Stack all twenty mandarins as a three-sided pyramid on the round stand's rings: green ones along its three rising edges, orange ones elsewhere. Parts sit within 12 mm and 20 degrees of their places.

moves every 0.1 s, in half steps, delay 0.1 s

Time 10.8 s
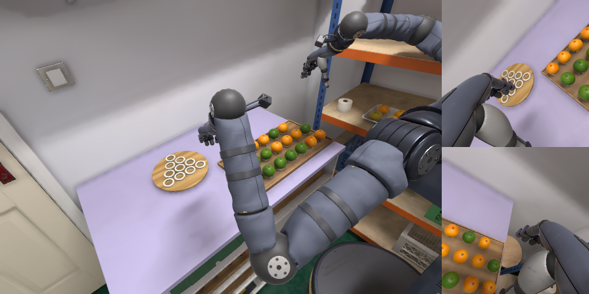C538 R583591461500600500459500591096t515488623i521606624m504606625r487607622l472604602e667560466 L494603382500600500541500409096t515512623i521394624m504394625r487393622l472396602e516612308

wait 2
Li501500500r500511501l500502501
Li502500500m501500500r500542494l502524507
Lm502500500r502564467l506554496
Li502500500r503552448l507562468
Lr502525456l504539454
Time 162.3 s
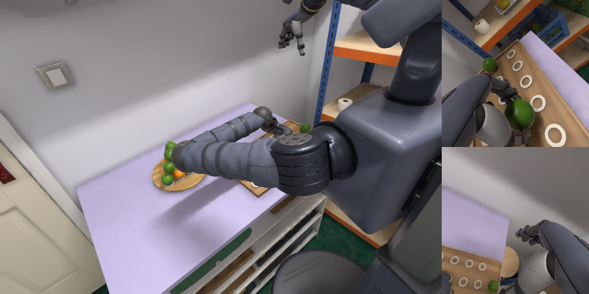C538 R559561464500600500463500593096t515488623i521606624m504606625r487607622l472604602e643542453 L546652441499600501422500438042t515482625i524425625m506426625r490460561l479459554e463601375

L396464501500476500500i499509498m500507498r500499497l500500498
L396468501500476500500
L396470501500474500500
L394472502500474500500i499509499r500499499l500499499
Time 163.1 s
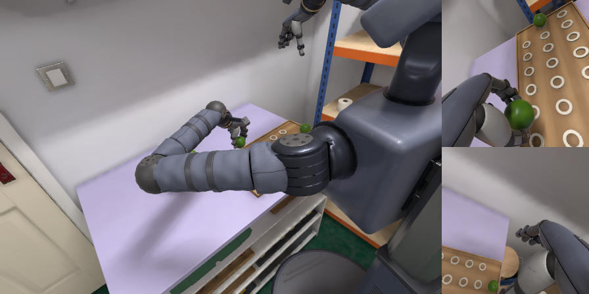C538 R559561464500600500463500593096t515488623i521606624m504606625r487607622l472604602e643542453 L501639441500600500449500414042t515482625i524425626m506426625r490459557l478458552e452591348

L394478502500474500500
L394478502500474500500
L394480502500476500500
L394482502499476502500
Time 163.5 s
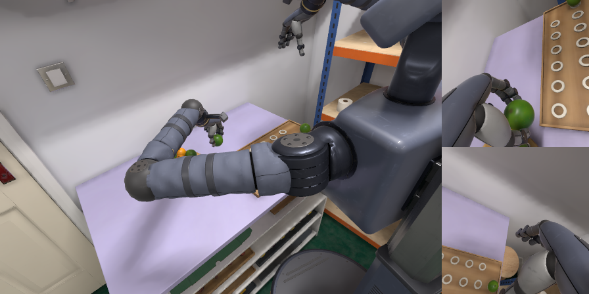C538 R559561464500600500463500593096t515488623i521606624m504606625r487607622l472604602e643542453 L478635441500600500466500406042t515482624i524425626m506426625r490458556l478458551e451587341

L394486502499476502500
L399490501500476500500
L409496500502474501500
L431506500501478503500
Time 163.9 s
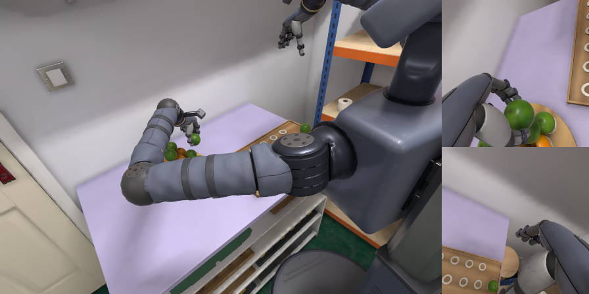C538 R559561464500600500463500593096t515488623i521606624m504606625r487607622l472604602e643542453 L456632442501600500484500401042t515482624i524425626m506426625r490458556l478458551e451586339

L455512499499482502500
L478510500500490500500
hold
hold
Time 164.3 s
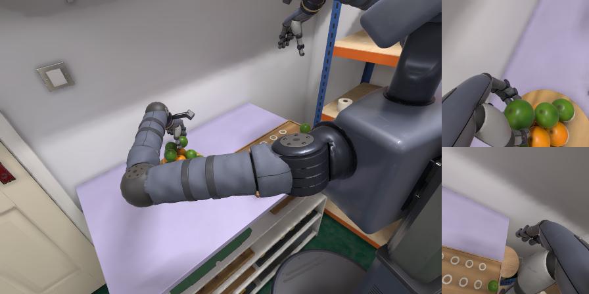C538 R559561464500600500463500593096t515488623i521606624m504606625r487607622l472604602e643542453 L447634442500600500494500400042t514482624i524425626m506426625r490458556l478458551e451587339

hold
hold
hold
L502500501
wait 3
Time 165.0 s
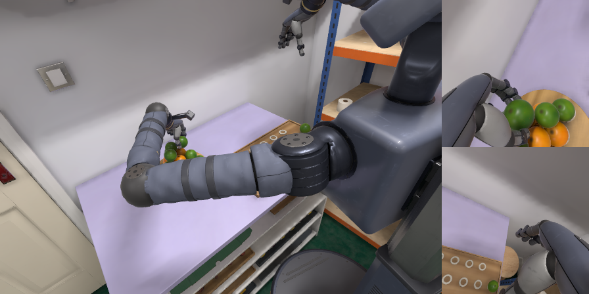C538 R559561464500600500463500593096t515488623i521606624m504606625r487607622l472604602e643542453 L448634442500600500494500400042t514482624i524425626m506426625r490458556l478458551e451587339

L497520498
L495538497500498500500
L492540497
L494530498t501487498i499507499m500506499r500499499
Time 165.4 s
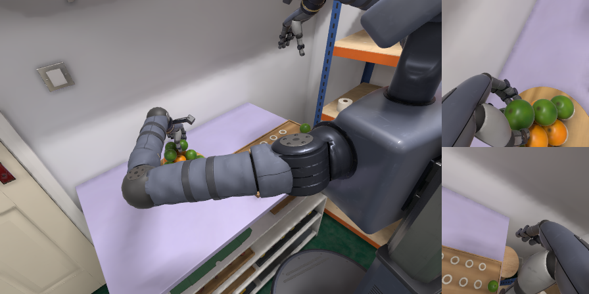C538 R559561464500600500463500593096t515488623i521606624m504606625r487607622l472604602e643542453 L446640442500600500495500400042t514482624i524425626m506426625r490458556l478458551e451588339

L497520501t500496500i500502500m500502500r500499500
L500510500t500501500i500499500m500499500r500501500
Lt500502500i500498500m500498500r500501500
Lt500502500i500497500m500497500
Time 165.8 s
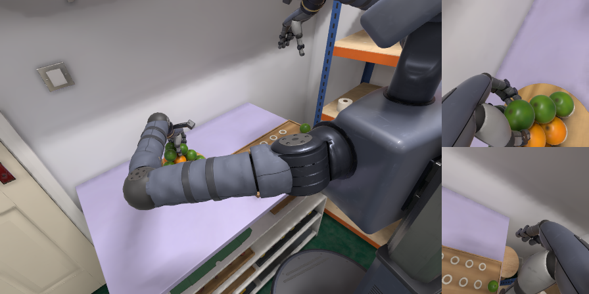C538 R559561464500600500463500593096t515488623i521606624m504606625r487607622l472604602e643542453 L446643442500600500495500400046t514484625i524423626m506424626r490458556l478458551e451589339

L500496500t500503500i500496500m500496500
L500490500t501505500i500495500m500495500r500501502l500501501
L504478501t501503500i500497500r500501506l501502505e498486499
L512468503
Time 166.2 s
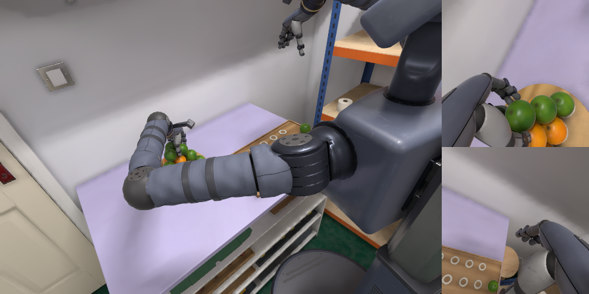C538 R559561464500600500463500593096t515488623i521606624m504606625r487607622l472604602e643542453 L446641442500600500495500400055t515488625i524418626m506419626r491459558l478460553e451588339

L537468512500504500500l500501503
L568478521500508500500t500503500i500497500m500497500r500500502l500500502
L588488529500510500500r500500502l500500502
L598494533500512500500
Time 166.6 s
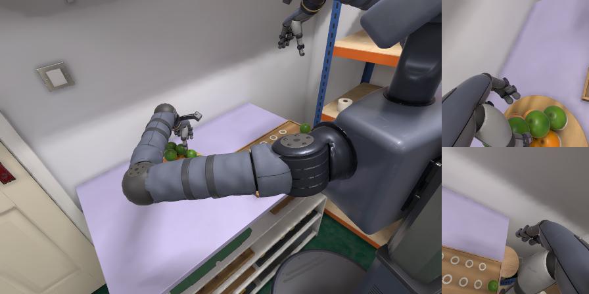C538 R559561464500600500463500593096t515488623i521606624m504606625r487607622l472604602e643542453 L459636445500600500490500400059t515490625i524416626m506416626r491459563l479461557e451587342

L605498533500512500500r499500502l500500502
L605500533500512500500r499500502
L605502533500512500500e510506557
L605504533500512500500e513502561
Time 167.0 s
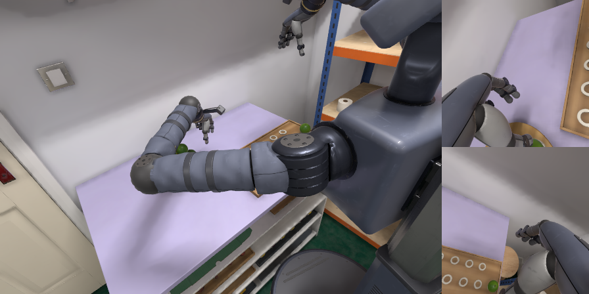C538 R559561464500600500463500593096t515488623i521606624m504606625r487607622l472604602e643542453 L481636453500600500482500402061t515491625i524415626m506415626r490459565l478461559e453589352

L603506532500512500500r500500501l501500501
L603508532498512499500
L604506535501514498500
L602508534501514498500
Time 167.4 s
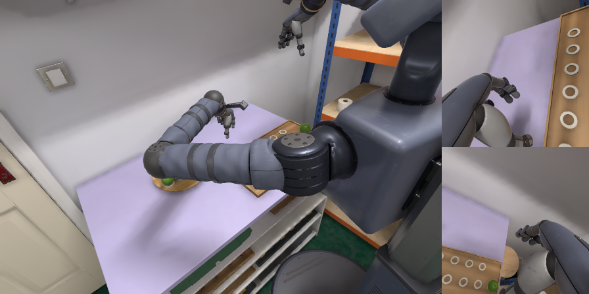C538 R559561464500600500463500593096t515488623i521606624m504606625r487607622l472604602e643542453 L503637460500600500472500404061t515491625i524415626m506415626r490459566l479461560e457591367

L603510532500512500500e534506572
L603510532500512500500
L602508534500512500500
L603512532500512500500
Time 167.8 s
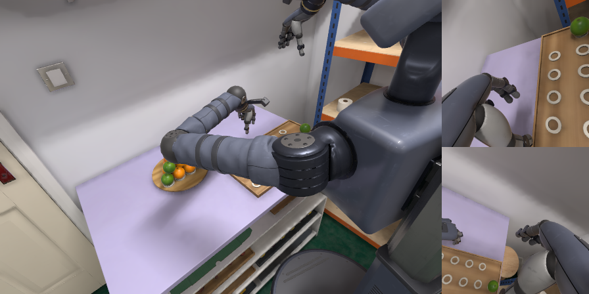C538 R559561464500600500463500593096t515488623i521606624m504606625r487607622l472604602e643542453 L525640467500600500464500407061t515491625i524415626m506415626r490459566l479461560e465593382

L603512532500512500500
L602512534502512501500
L602514534503512499500e564508563
L603514532501512498500e568502561
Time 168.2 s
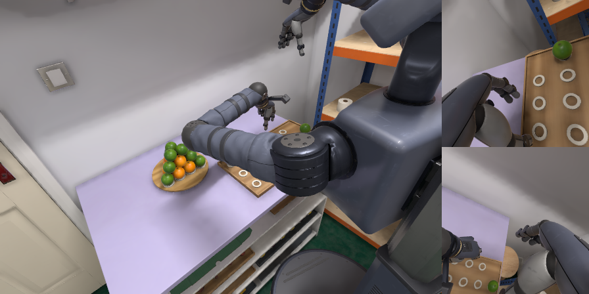C538 R559561464500600500463500593096t515488623i521606624m504606625r487607622l472604602e643542453 L548643474500600500455500411061t515491625i524415626m506415626r490459566l479461560e479596397

L602514531500512500500
L601516532500512500500
L601520532501512498500
L601520532503512499500
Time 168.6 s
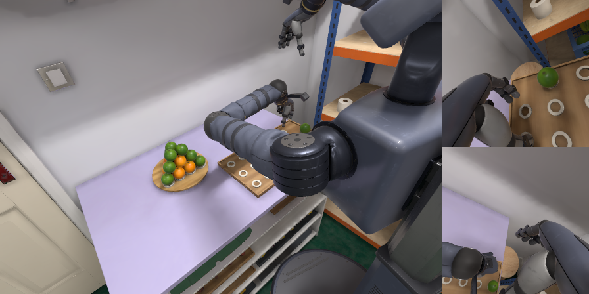C538 R559561464500600500463500593096t515488623i521606624m504606625r487607622l472604602e643542453 L569646481500600499447499415061t515491625i524415626m506415626r490459566l479461560e495598408

L594522528503512499500
L583526526502512501500
L562528519500510500500
L540524512501508498500e541506510
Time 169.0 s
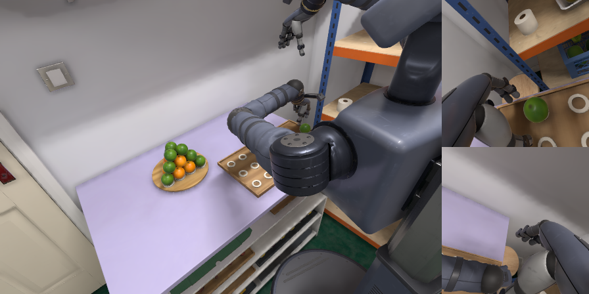C538 R559561464500600500463500593096t515488623i521606624m504606625r487607622l472604602e643542453 L586651486499600500441499419061t515491625i524415626m506415626r490459566l479461560e509600413

L517514507
hold
hold
hold
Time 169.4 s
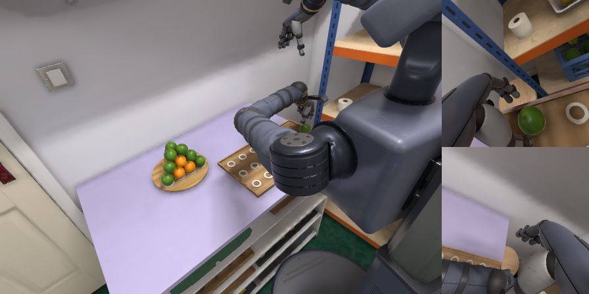C538 R559561464500600500463500593096t515488623i521606624m504606625r487607622l472604602e643542453 L589653487500600500439500421061t515491625i524415626m506415626r490459566l479461560e515601415

L500500500500502500500
hold
L501512498t500497500i500501500m500502500
L499534497t500493500i500503500m500504499r500500498l500500498
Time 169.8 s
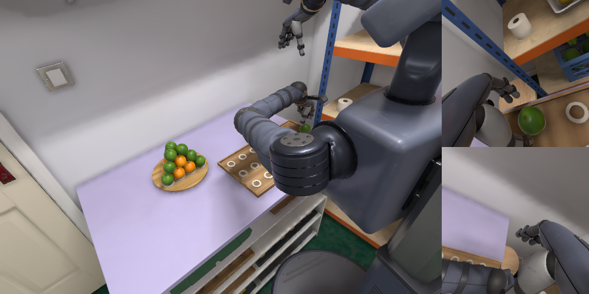C538 R559561464500600500463500593096t515488623i521606624m504606625r487607622l472604602e643542453 L590654487500600500438500421060t515491625i524415626m506416626r490459566l479461560e515601415

L499548497t500498500i500500499m500501500r500501500l500500499
L498546499t500493499i500504499m500504499r500500499l500500499
L500534500502502501500t500495500i500506500m500507500r500500501l500500501
L500518500t500489500i500513500m500512500
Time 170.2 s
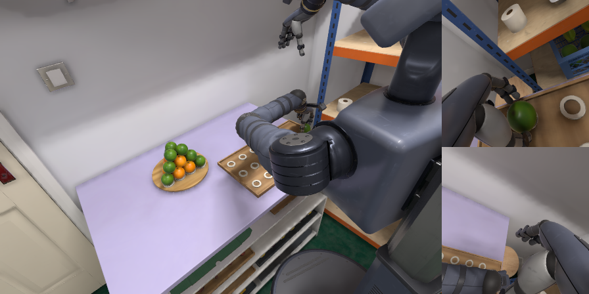C538 R559561464500600500463500593096t515488623i521606624m504606625r487607622l472604602e643542453 L589663487500600500438500422049t515484624i524420625m506421625r490460565l479461559e516606413

L501508498500500500500t500501500i500505500m500504500
Lt501494499i500499500m500500499r500500499l500500499
Lt501486498i499501500m500502499r500500497l501500497
L500500500t502481497i499504500m500504499
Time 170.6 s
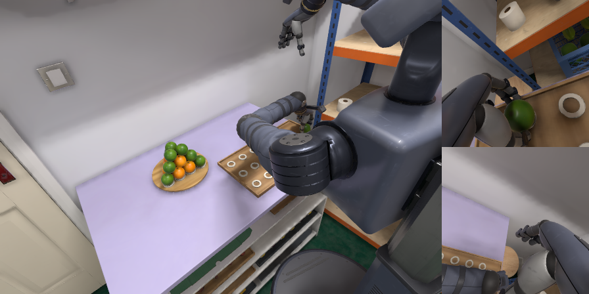C538 R559561464500600500463500593096t515488623i521606624m504606625r487607622l472604602e643542453 L589664487500600500438500422046t515483624i524422625m506423625r490460565l478461558e517607413

L498488499t502484497i499506499m500506499r500500497l501499497
L498474499t502483497i499510498m500510498r500500497l501500498
L480462494i499511498l500500498
L452458485r500500497l500500498
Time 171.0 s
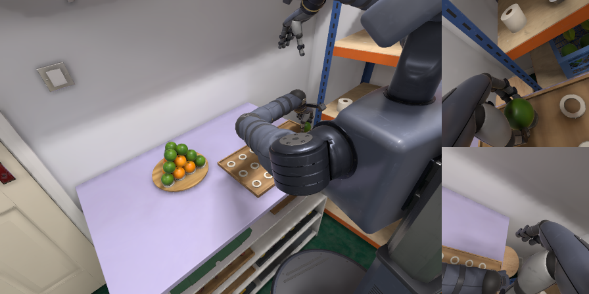C538 R559561464500600500463500593096t515488623i521606624m504606625r487607622l472604602e643542453 L588660486500600500438500422043t515481624i523423625m506424625r490460561l479460555e514605413

L426456478l500500498e424476484
L412460474e414474475
L403462473t501483497r500499497l500499498
L402466471
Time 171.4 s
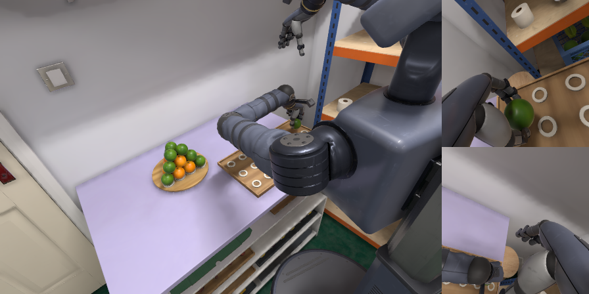C538 R559561464500600500463500593096t515488623i521606624m504606625r487607622l472604602e643542453 L570651481500600501438500422042t515481624i523423625m506424625r490460559l479460553e496600408

L401466469
L400468470
L400468470i499508499r500499499l500499499
L400470470e434478447
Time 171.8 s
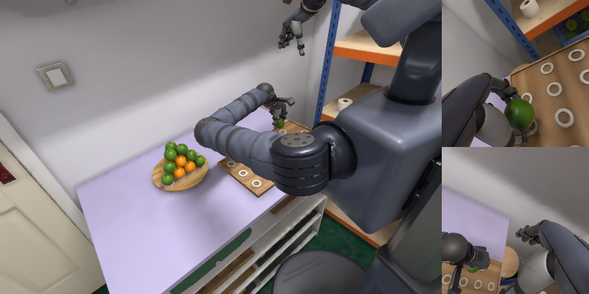C538 R559561464500600500463500593096t515488623i521606624m504606625r487607622l472604602e643542453 L549644475500600501438501422042t515481624i523423625m506424625r490459557l478459552e480598397

L400472470e437478442
L400472470r500498499e445482442
L400472470e450484441
L398474469
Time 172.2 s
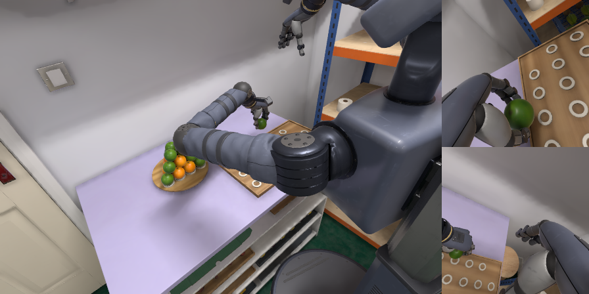C538 R559561464500600500463500593096t515488623i521606624m504606625r487607622l472604602e643542453 L527638468500600501438500422042t515481624i523423625m506424625r490457556l478458551e467594384

L399474468
L401476469
L400476470
L400476470
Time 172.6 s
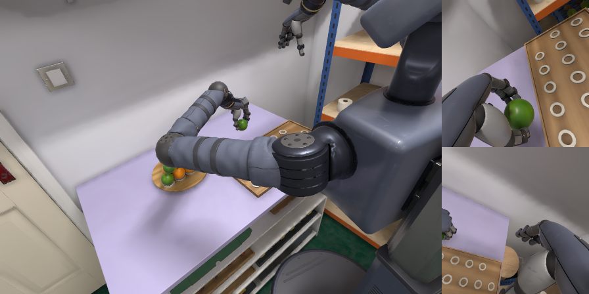C538 R559561464500600500463500593096t515488623i521606624m504606625r487607622l472604602e643542453 L506633462500600501438500422042t515481624i523423625m506424625r490457556l478458551e459592371

L400476470e476482449
L398478469
L398478469
L398480469
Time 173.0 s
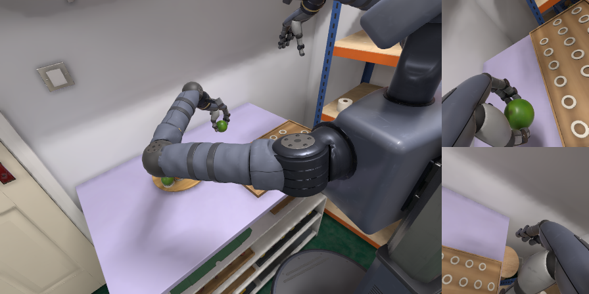C538 R559561464500600500463500593096t515488623i521606624m504606625r487607622l472604602e643543453 L484628455500600500438500422042t515481624i523423625m506424625r490457556l478458551e455589360

L398480469
L398482469
L398482469e494488480
L398484469e495484485
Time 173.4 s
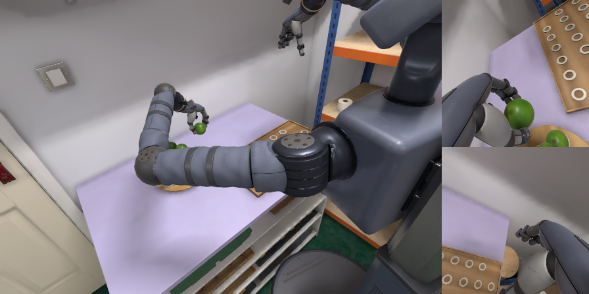C538 R559561464500600500463500593096t515488623i521606624m504606625r487607622l472604602e643542453 L462624449500600500438500422042t515481624i523423625m506424625r490457556l478458551e453587354

L402488471
L409492474
L426498478
L446508484
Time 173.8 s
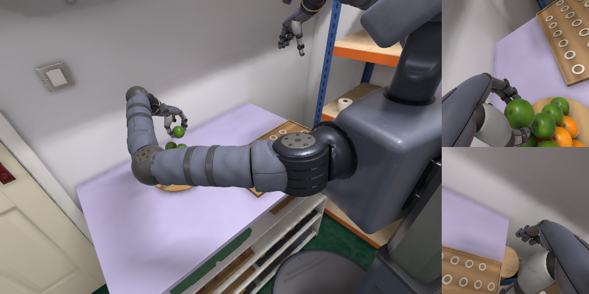C538 R559561464500600500463500593096t515488623i521606624m504606625r487607622l472604602e643542453 L443623443500600500438501422042t515481624i523423625m506424625r490457556l478458551e453586354

L468510491
L486504496
hold
hold
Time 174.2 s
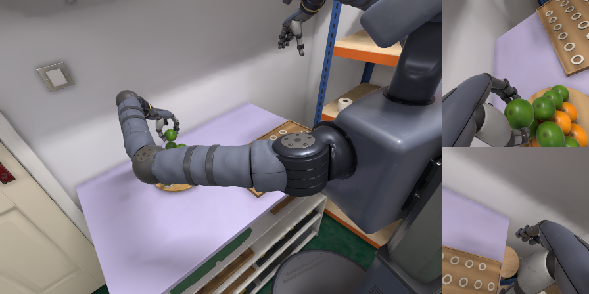C538 R559561464500600500463500593096t515488623i521606624m504606625r487607622l472604602e643542453 L438624442500600500438500422042t515481624i523423625m506424625r490457556l478458551e453586355

hold
L501522496
L498542492499498502500
L498544492
L499530497t500487498i500506499m500506498
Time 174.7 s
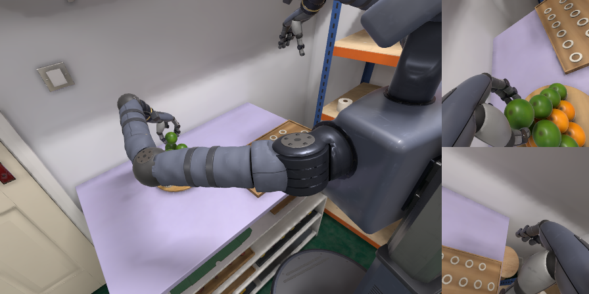C538 R559561464500600500463500593096t515488623i521606624m504606625r487607622l472604602e643542453 L438629441499600500438499421042t515481624i523423625m506424625r490457556l478458551e453588353

L503518499t500496500i500502500m500502500
L502508501t500501500i500499500m500499500
Lt500502500i500497500m500498500
Lt500502500i500496500m500497500
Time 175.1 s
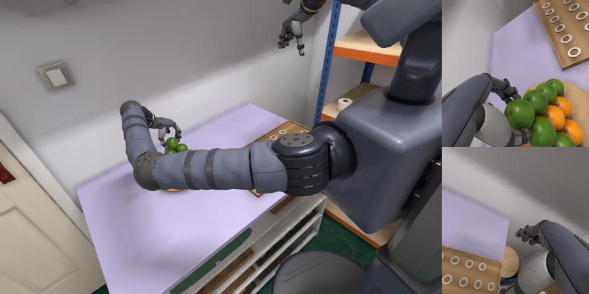C538 R559561464500600500463500593096t515488623i521606624m504606625r487607622l472604602e643542453 L438633441499600500438499421046t515483625i524422625m506423625r490457556l478458551e453590353

L500498500t500503500i500496500m500496500
L502492501t500505500m500496500r500502504l501502502
L503480499t500504500i500499500l500501503
L502466494t500502500m500499500r500502507l501502506
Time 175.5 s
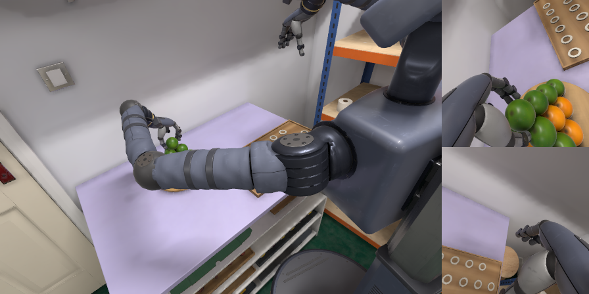C538 R559561464500600500463500593096t515488623i521606624m504606625r487607622l472604602e643542453 L438631441499600500438499421055t515488625i524418625m506418625r490458558l478460553e453589353

L501454477r500500504l500501504
L502448456t500503500i500497500m500497500r500500502e491476456
L503450433r500500502l500500502e491476430
L503454418e494480417
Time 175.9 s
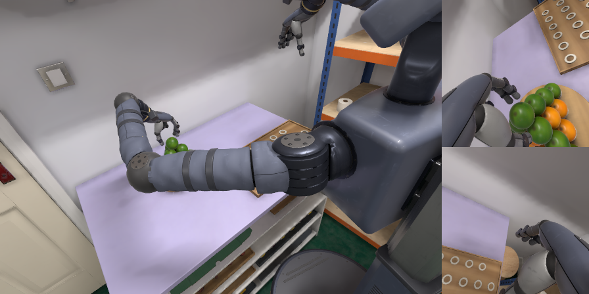C538 R559561464500600500463500593096t515488623i521606624m504606625r487607622l472604602e643542453 L438621432499600500438499421059t515490625i524416625m506416625r490459562l478461557e451585344

L503460411
L504466410r500500502l500500502
L505470408
L505474408
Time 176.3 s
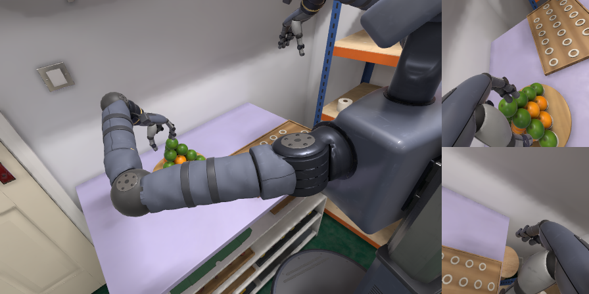C538 R559561464500600500463500593096t515488623i521606624m504606625r487607622l472604602e643542453 L439614413499600500439499421061t515491625i524415625m506415625r490459565l478461559e452581325

L505480412r500501501l501500500
L504486421
L502496439
L501506458
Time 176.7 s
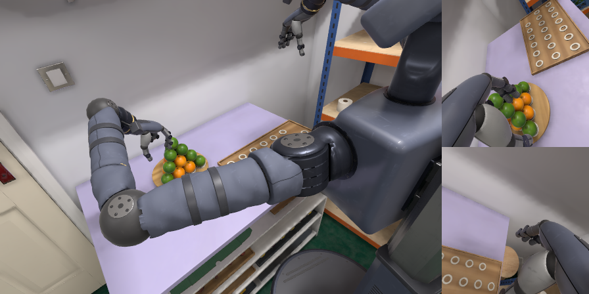C538 R559561463500600500463500593096t515488623i521606624m504606625r487607622l472604602e643542453 L440611396499600500438499421061t515491625i524415625m506415625r490460566l479461559e455578310

L501506479
hold
L500500500
hold
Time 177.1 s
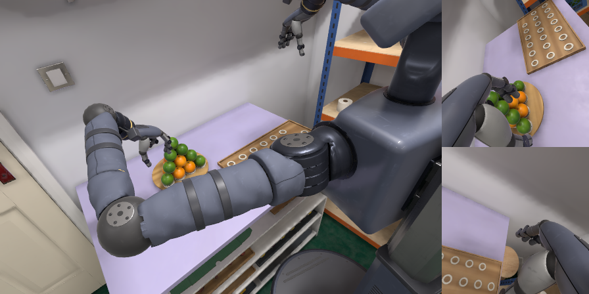C538 R559561464500600500463500593096t515488623i521606624m504606625r487607622l472604602e643542453 L440611393499600500438499421061t515491625i524415625m506415625r490460566l479461559e456577307

hold
hold
hold
hold
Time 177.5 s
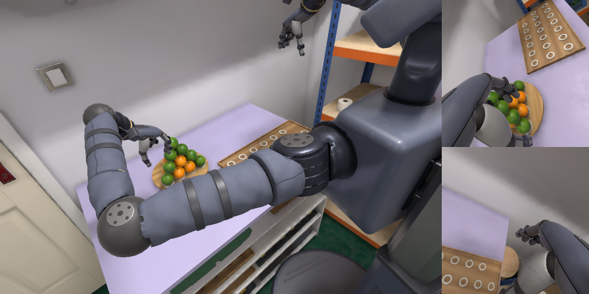C538 R559561464500600500463500593096t515488623i521606624m504606625r487607622l472604602e643542453 L440612393499600500438499421061t515491625i524415625m506415625r490460566l479461559e456577307

hold
hold
hold
hold
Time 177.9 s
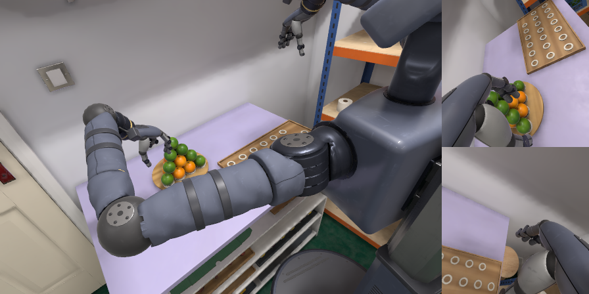C538 R559561464500600500463500593096t515488623i521606624m504606625r487607622l472604602e643542453 L440612393499600500438499421061t515491625i524415625m506415625r490460566l479461559e456577307

done
